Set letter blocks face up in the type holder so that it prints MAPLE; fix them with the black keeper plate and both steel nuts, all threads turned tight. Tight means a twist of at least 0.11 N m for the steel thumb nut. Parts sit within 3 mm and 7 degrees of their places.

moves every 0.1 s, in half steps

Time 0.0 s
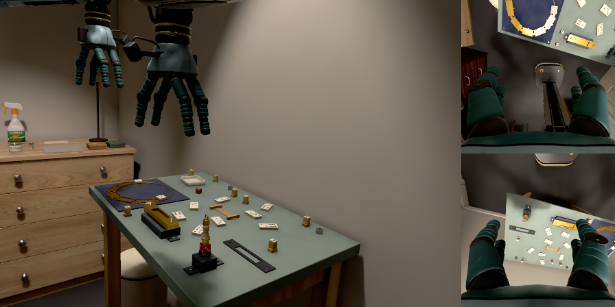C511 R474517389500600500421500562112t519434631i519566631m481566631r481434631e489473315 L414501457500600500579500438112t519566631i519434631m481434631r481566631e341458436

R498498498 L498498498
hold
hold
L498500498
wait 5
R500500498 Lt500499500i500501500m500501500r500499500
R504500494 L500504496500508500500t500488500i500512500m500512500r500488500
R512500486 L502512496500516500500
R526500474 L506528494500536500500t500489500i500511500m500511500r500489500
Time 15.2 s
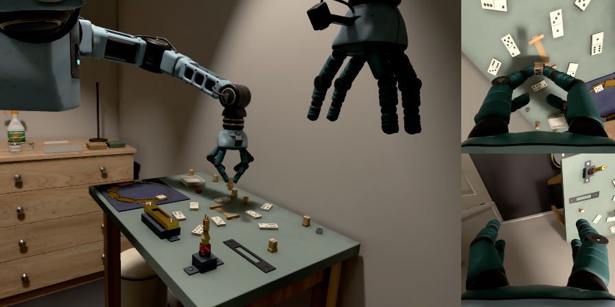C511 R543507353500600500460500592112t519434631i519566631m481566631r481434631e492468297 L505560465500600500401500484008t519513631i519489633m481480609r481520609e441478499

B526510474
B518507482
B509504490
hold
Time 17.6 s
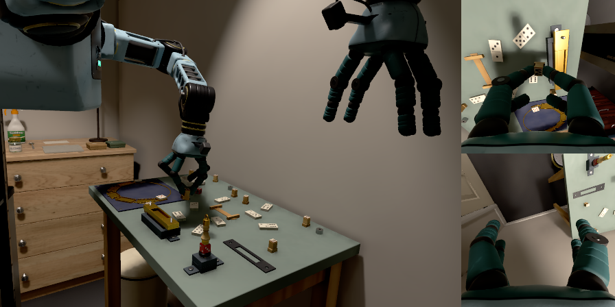C511 R546506350500600500465500594112t519434631i519566631m481566631r481434631e492467298 L472562437489599494415487449008t519513631i519489633m481480609r481520609e450479506

L428526457494476508500
L454520472
L474514486
L488508494
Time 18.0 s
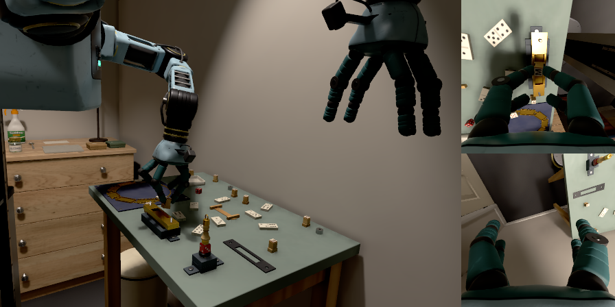C511 R546506350500600500465500594112t519434631i519566631m481566631r481434631e493467298 L463565432486599490421483441008t519513631i519489633m481480609r481520609e450483505

L494506498
hold
hold
hold
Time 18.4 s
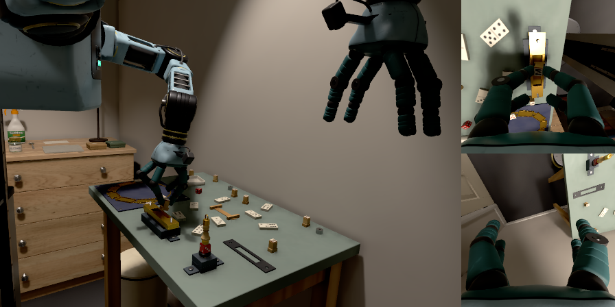C511 R546506350500600500465500594112t519434631i519566631m481566631r481434631e492467298 L463566431486598490421483441008t519513631i519489633m481480609r481520609e450484505

hold
L496508496506498490500
L496514492510498482500
L496518490510498482500
L498516494
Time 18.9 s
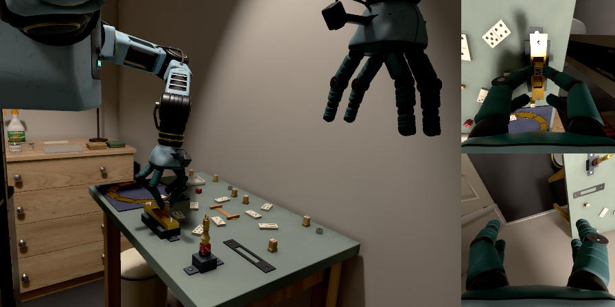C511 R546506350500600500465500594112t519434631i519566631m481566631r481434631e492467298 L463568430492599494421490440008t519513631i519489633m481480609r481520609e452484503

L498514496
L498512500
L498508502
L500506502
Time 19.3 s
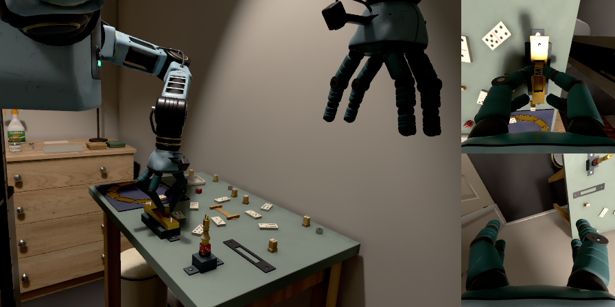C511 R546506350500600500465500594112t519434631i519566631m481566631r481434631e493467298 L463570430494600495421492440008t519513631i519489633m481480609r481520609e452486502

L500502504
L500502504502500498500
L498502502504500494500
L496504500508500490500
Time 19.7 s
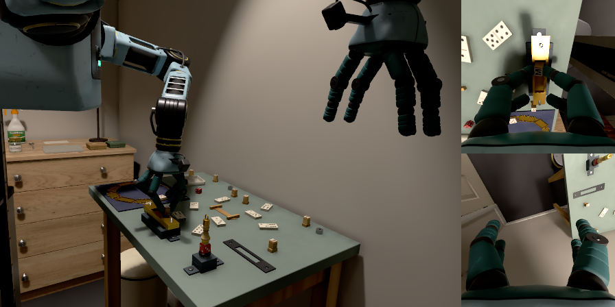C511 R546506350500600500465500594112t519434631i519566631m481566631r481434631e492467298 L463571430495600495421493440008t519513631i519489633m481480609r481520609e452486502

L494506496512500486500
L494506494514500482500
L494506494514500482500
L496506494512500482500
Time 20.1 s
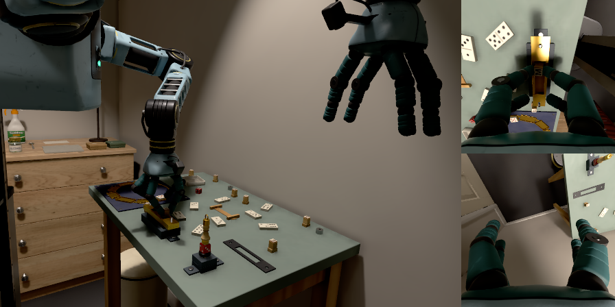C511 R546507350500600500465500594112t519434631i519566631m481566631r481434631e493467298 L463572430503600502420504440008t519513631i519489633m481480609r481520609e455487499

L496504494
L498502496
hold
hold
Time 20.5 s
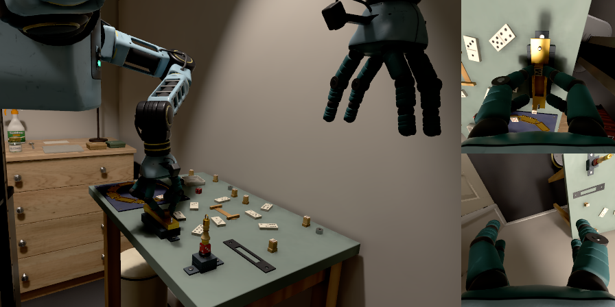C511 R546506350500600500465500594112t519434631i519566631m481566631r481434631e493467298 L463572429508600505421510440008t519513631i519489633m481480609r481520609e457487496

hold
Lt500511500i500491500
Lt500515499i500493499
Lt500514498i500493499
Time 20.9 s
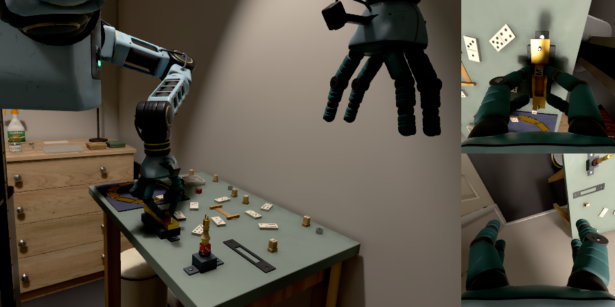C511 R546506350500600500465500594112t519434631i519566631m481566631r481434631e493467298 L463572429509599505421510440019t519520631i519485633m481480609r481520609e457487496

Lt500506500i500493499
Lt500497501i500497499
Lt500494501
Lt500494501
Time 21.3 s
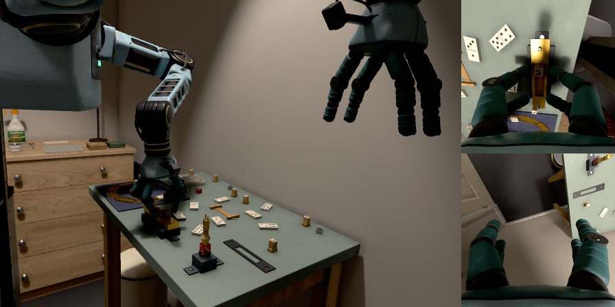C511 R546506350500600500465500594112t519434631i519566631m481566631r481434631e493467298 L463572429508600505421510440029t519525631i519480632m481480609r481520609e457487496

Li500501500
Lt500498500
hold
hold
L498488500
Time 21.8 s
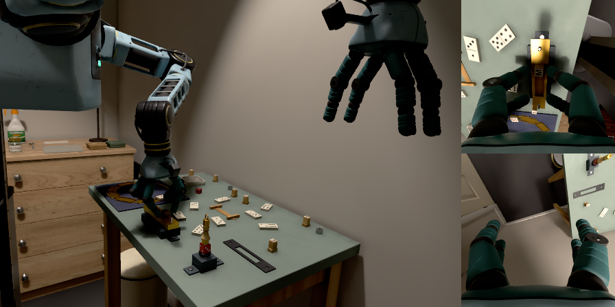C511 R546506350500600500465500594112t519434631i519566631m481566631r481434631e493467298 L463572429508600505421510440023t519519631i519481631m481480609r481520609e457487496

L498478500
L506464502500498498500
L518456506
L542464514496494494500
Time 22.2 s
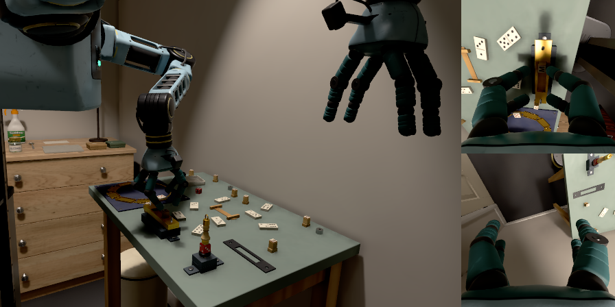C511 R546506350500600500465500594112t519434631i519566631m481566631r481434631e493467298 L464568429509599505421510439022t519519631i519481631m481480609r481520609e457485497

L566478519492492492500
L600492527488488490500e482480526
L626498535486484486500e484486520
L648500541486482484500
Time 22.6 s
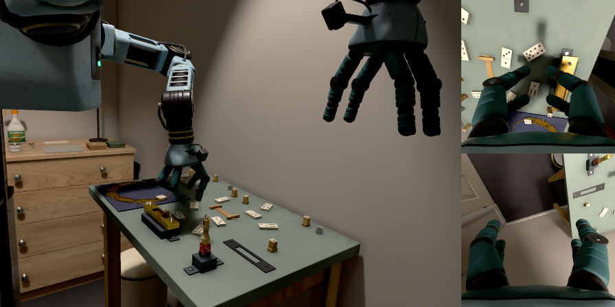C511 R546506350500600500465500594112t519434631i519566631m481566631r481434631e493468298 L477566432513599501425510435022t519519631i519481631m481480609r481520609e454482501

L662500542486482482500
L666502544486482482500
L668502544486482482500
L670502544486482480500
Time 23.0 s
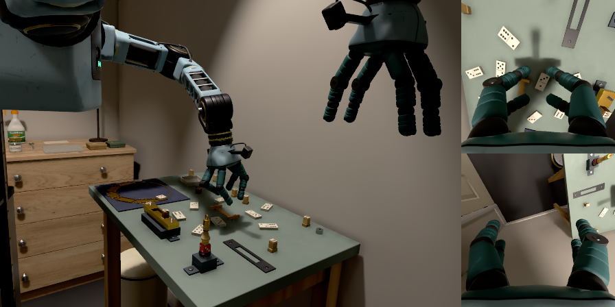C511 R546506350500600500465500594112t519434631i519566631m481566631r481434631e492468298 L506566439522598495434511426022t519519631i519481631m481480609r481520609e454482501

L670500544486482480500
L668502544488482478500
L666502542488482478500
L650506538488484478500
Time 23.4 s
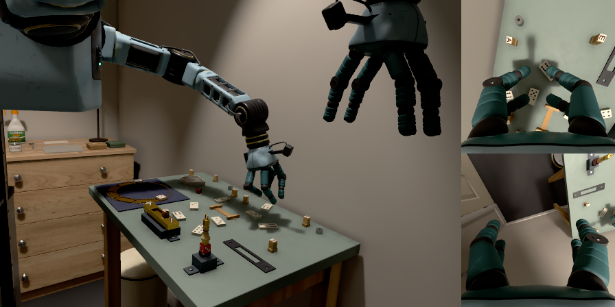C511 R546506350500600500465500594112t519434631i519566631m481566631r481434631e492468298 L533567445531595490442511419022t519519631i519481631m481480609r481520609e458486495

L632512535490484480500
L600526527492488482500
L574536519494490486500
L542538512
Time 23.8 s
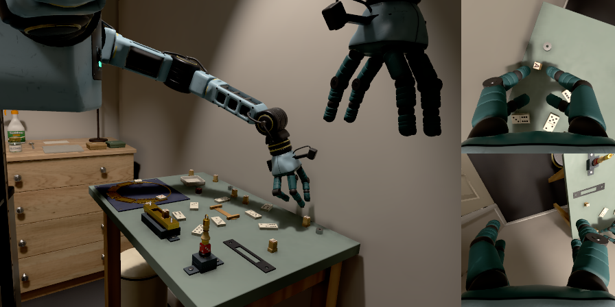C511 R546507350500600500465500594112t519434631i519566631m481566631r481434631e492468298 L549570449539591488448511415022t519519631i519481631m481480609r481520609e462492486

L520532506
L506520502
hold
L498504500
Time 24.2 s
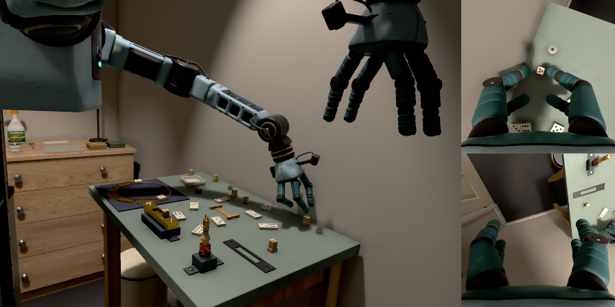C511 R546506350500600500465500594112t519434631i519566631m481566631r481434631e492468298 L551574449540591488449512415022t519519631i519481631m481480609r481520609e462495483

hold
hold
hold
L496504500
L496508500
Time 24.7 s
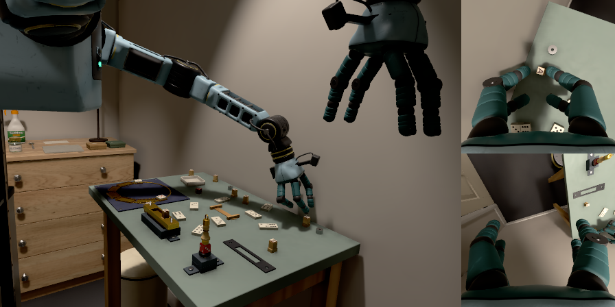C511 R546506350500600500465500594112t519434631i519566631m481566631r481434631e492468298 L551574449541591488449512415022t519519631i519481631m481480609r481520609e462495482

L494518500500502500500
L494526500
L494532500
L494534500
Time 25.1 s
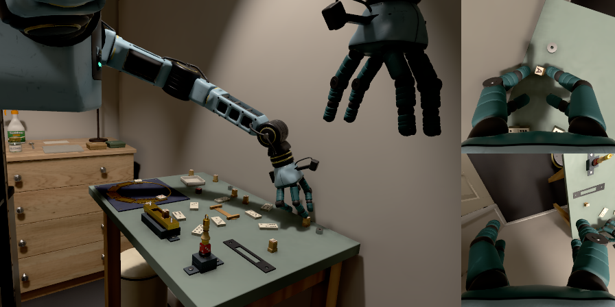C511 R546506350500600500465500594112t519434631i519566631m481566631r481434631e492468298 L551577449540591488448512415022t519519631i519481631m481480609r481520609e462497481

L496528500
L496520500
hold
hold
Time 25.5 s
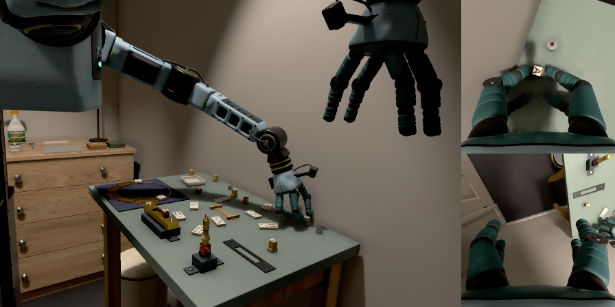C511 R546506350500600500465500594112t519434631i519566631m481566631r481434631e492468298 L551581449540591488448512415022t519519631i519481631m481480609r481520609e462499479

hold
hold
Lt500493500i500508500
Li500509500
Li500509500
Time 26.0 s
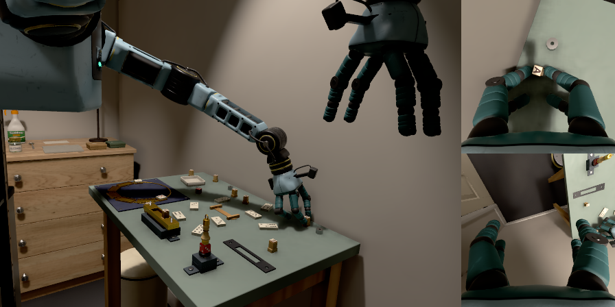C511 R546506350500600500465500594112t519434631i519566631m481566631r481434631e492468298 L551582449540591488448512415013t519515631i519486632m481480609r481520609e462499479

Li500506499
Lt500497499i500509498
Lt500495499i500512497
Lt500494499i500512497
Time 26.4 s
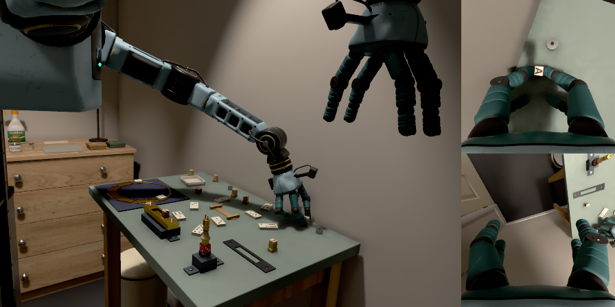C511 R546506350500600500465500594112t519434631i519566631m481566631r481434631e492468298 L551582449540591488448512415009t519514632i519489632m481480609r481520609e462499479

Lt500492498i500513496
Lt500491497i500515494
Lt500490496i500516493
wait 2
L496490500
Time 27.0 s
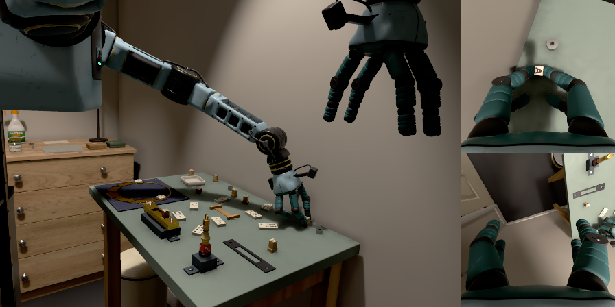C511 R546506350500600500465500594112t519434631i519566631m481566631r481434631e492468298 L551582449540591488448512415008t519513632i519489633m481480609r481520609e462499479

L494476500
L486448496500490498500
L468426490500474498500
L440416479500446500500
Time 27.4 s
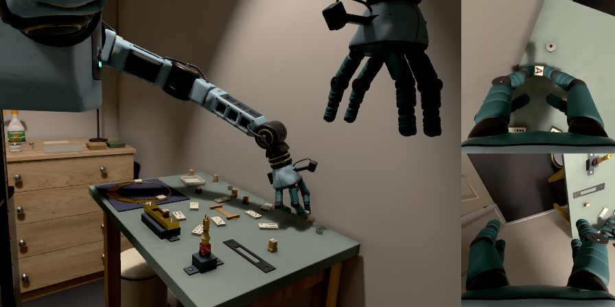C511 R546507350500600500465500594112t519434631i519566631m481566631r481434631e492468298 L549576448541590490452512413008t519513632i519489633m481480609r481520609e462495483

L412422469500418500500
L382442457502392500500e504454514
L359462449502374500500e512478488
L345480444504362500500
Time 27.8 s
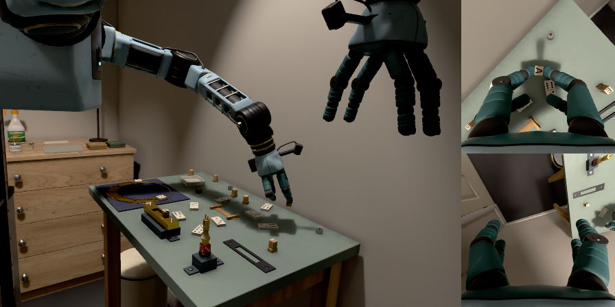C511 R546506350500600500465500594112t519434631i519566631m481566631r481434631e492468298 L534566443541591510498512401008t519513632i519489633m481480609r481520609e462487488

L341490444504356498500
L341496444506354500500
L343498446506354502500
L345498450504354504500
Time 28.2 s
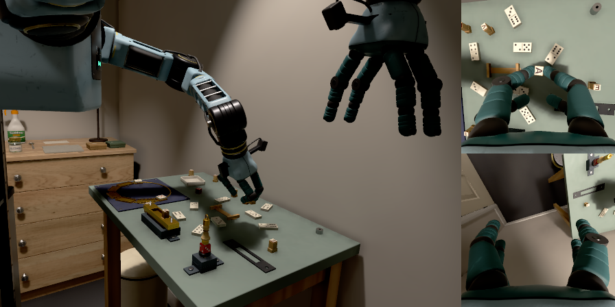C511 R546507350500600500465500594112t519434631i519566631m481566631r481434631e493468298 L513565436526591534560512421008t519513632i519489633m481480609r481520610e464492480

L348498452504354504500e509526448
L352498457504354506500e512500464
L356498465504356506500e512478484
L364498473502358506500e500492510
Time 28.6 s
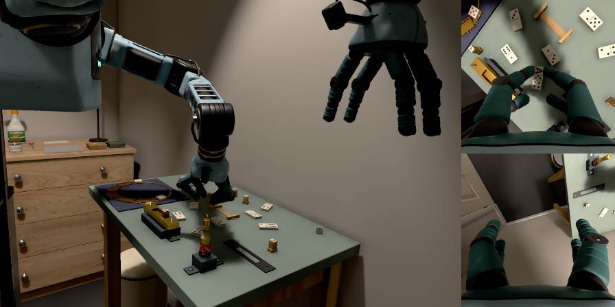C511 R546507350500600500465500594112t519434631i519566631m481566631r481434631e493468298 L486565429490591541599514494008t519513632i519490633m481480609r481520609e465495475

L376498479502364506500e484510534
L398500487500384506500
L422502493500408508500
L448514495498438506500
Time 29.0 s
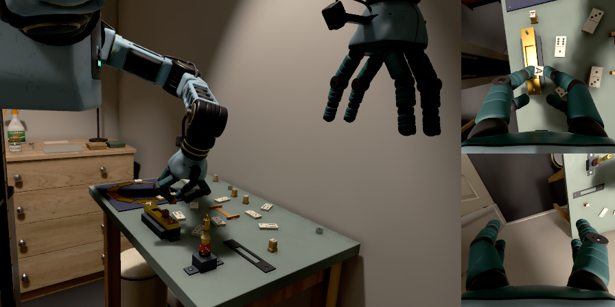C511 R546506350500600500465500594112t519434631i519566631m481566631r481434631e493467298 L470565426468590528585515550008t519513632i519490633m481480609r481520609e463496481

L470526496500464504500
L484530498
L492528500
L496518500
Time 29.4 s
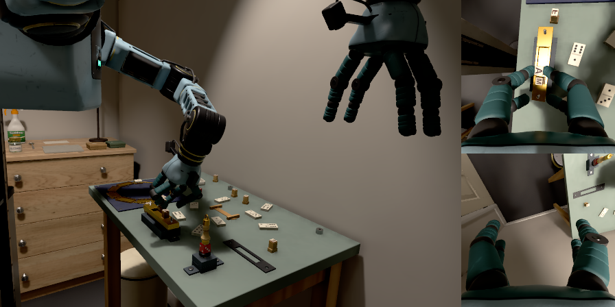C511 R546507350500600500465500594112t519434631i519566631m481566631r481434631e492467298 L466569425461589521573517567008t519513632i519490633m481480609r481520609e461499482

L498510502
L498504502
hold
hold
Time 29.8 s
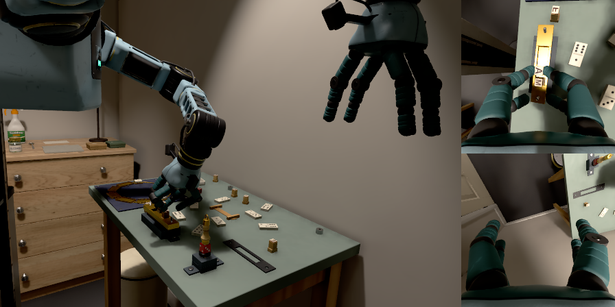C511 R546506350500600500465500594112t519434631i519566631m481566631r481434631e493467298 L465571425460589521572517567008t519513632i519490633m481480609r481520609e461500482

L498500500
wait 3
L500502500
L502506500498500500500
L502508500
L502510500
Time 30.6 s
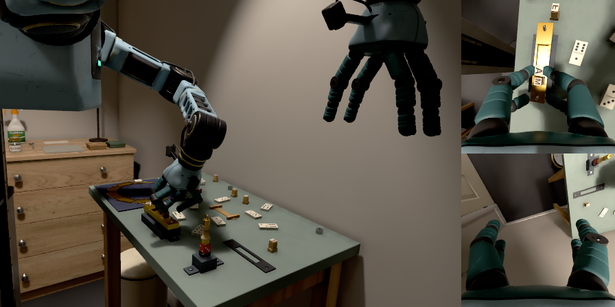C511 R546506350500600500465500594112t519434631i519566631m481566631r481434631e493467298 L466572425460589520572517567008t519513632i519490633m481480609r481520609e460500482

hold
L500504502
L500502504
L502504504t500499499i500505497
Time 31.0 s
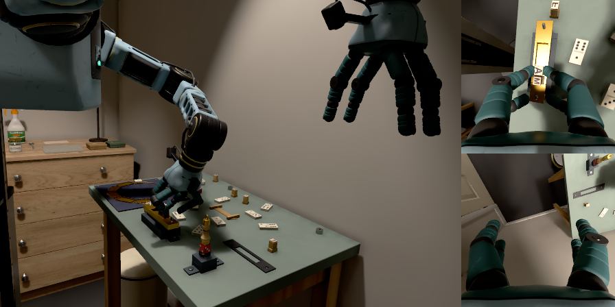C511 R546506350500600500465500594112t519434631i519566631m481566631r481434631e493467298 L466572425460589520572517567007t519513632i519489633m481480609r481520609e460501482

L500504504504500494500t500498499
L498506502508500490500t499497498
L494506498510502486500t499495498i500508496
L494506496512500482500t499494498i500510495
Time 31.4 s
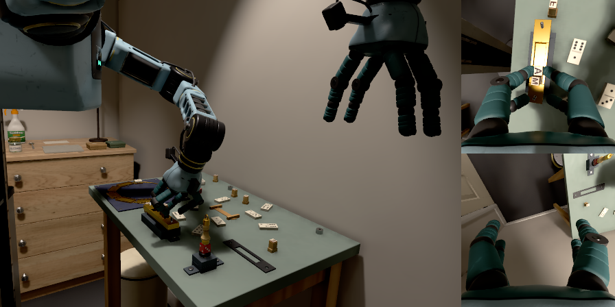C511 R546507350500600500465500594112t519434631i519566631m481566631r481434631e493467298 L467573425463590522573514567009t518514631i519488632m481480609r481520609e461500481

L494508494514500482500t500493498i500513494
L496508494512500482500
L498506494510500488500
Lt500498500i500506499
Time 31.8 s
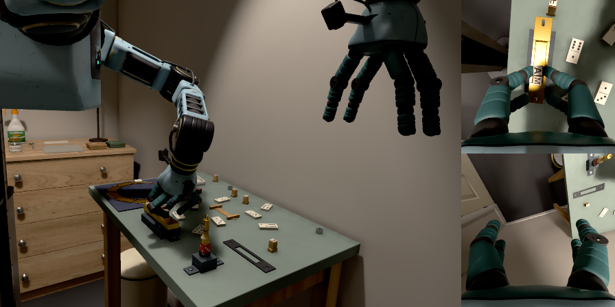C511 R546506350500600500465500594112t519434631i519566631m481566631r481434631e493467298 L466574424472591529574501568008t519513631i519489631m481480609r481520609e462500478

Lt500497501i500508499
Li500510498
L498502500t500495500i500512497
Lt499494498i500515494
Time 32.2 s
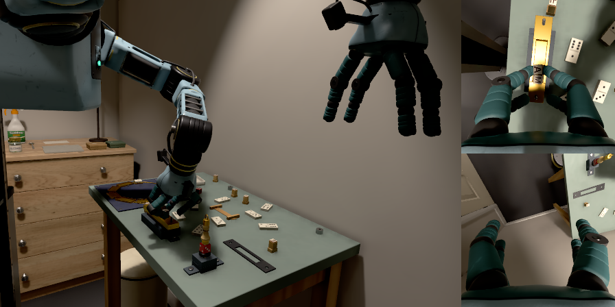C511 R546507350500600500465500594112t519434631i519566631m481566631r481434631e493467298 L466574424473591530574500568009t519514633i519489633m481480609r481520609e462500477

Lt499492497i500516493
hold
Lt500510500i500492500
Lt500516499i500491500
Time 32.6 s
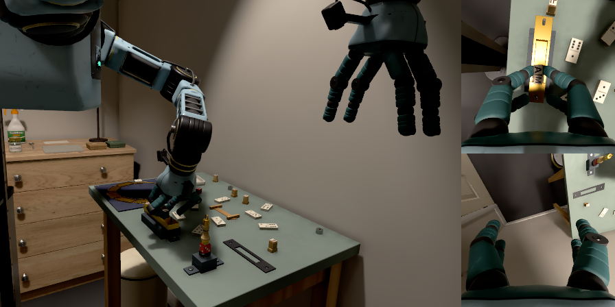C511 R546506350500600500465500594112t519434631i519566631m481566631r481434631e493467298 L466574424473591530574500568010t519515632i519489633m481480609r481520609e462500477

Lt500515498i500492499
Lt500508499i500492500
Lt500497500i500497499
Lt500492501i500499499
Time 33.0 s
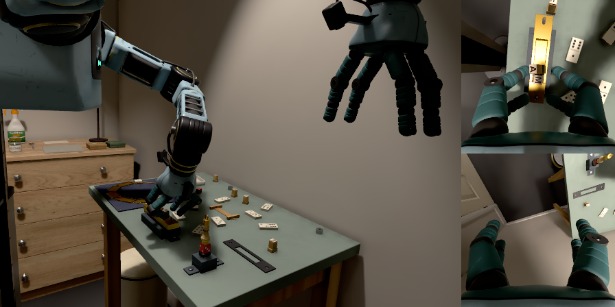C511 R546506350500600500465500594112t519434631i519566631m481566631r481434631e493467298 L466574424473591530574500568032t519528631i519480632m481480609r481520609e462500478

Lt500492500
hold
hold
Lt500499500
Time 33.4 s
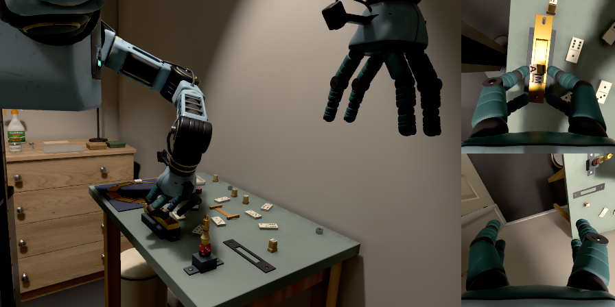C511 R546506350500600500465500594112t519434631i519566631m481566631r481434631e493467298 L466574424473591530574500568024t519520631i519480631m481480609r481520609e462500478

hold
hold
L496498500500500492500
L496498500502502482500
L494496500504502470500
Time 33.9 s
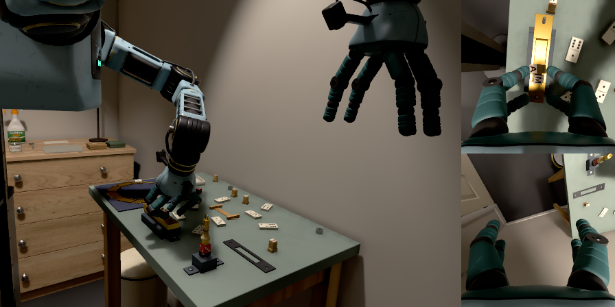C511 R546507350500600500465500594112t519434631i519566631m481566631r481434631e493467298 L466574424476592530574497567023t519520631i519480631m481480609r481520609e462500478

L492494500506502462500
L490494500508502456500
L490492498508502452500
L490492498508502452500
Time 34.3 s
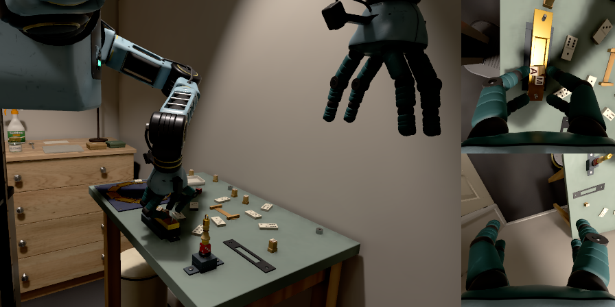C511 R546506350500600500465500594112t519434631i519566631m481566631r481434631e493467298 L466574424496594534572479566023t519520631i519480631m481480609r481520609e463498478

L490492498506502454500
L490494498506502460500
L490496500504502466500
L492498500504500478500
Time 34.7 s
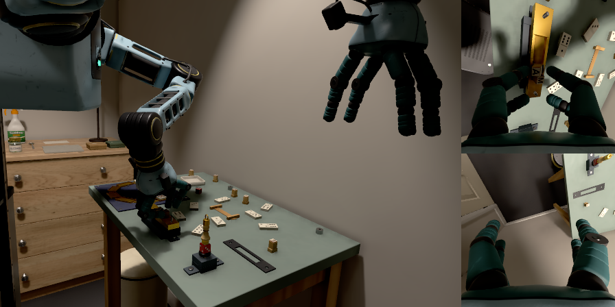C511 R546506350500600500465500594112t519434631i519566631m481566631r481434631e493467298 L465573424518591536566461565023t519520631i519480631m481480609r481520609e464497475

L496498500
hold
L498498500500500498500
hold
hold
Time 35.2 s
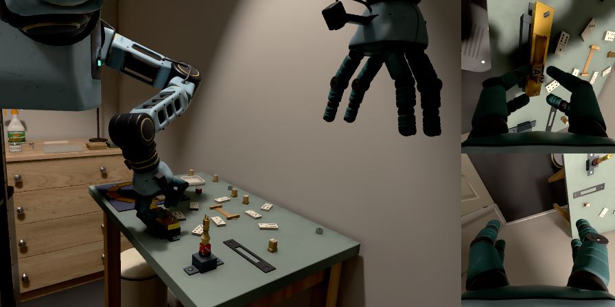C511 R546507350500600500465500594112t519434631i519566631m481566631r481434631e493467298 L465572423523590537563457564023t519520631i519480631m481480609r481520609e465498474

Lt500493500i500507500
Li500509500
L498500502t500494500i500509500
Li500507500
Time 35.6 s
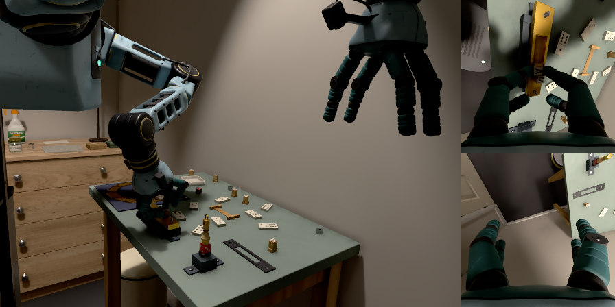C511 R546506350500600500465500594112t519434631i519566631m481566631r481434631e493467298 L465572423523590537563457564011t519514631i519487632m481480609r481520609e464498474

Lt500498500i500508499
Lt500497499i500511498
Lt500496499i500513497
Lt500495498i500515495
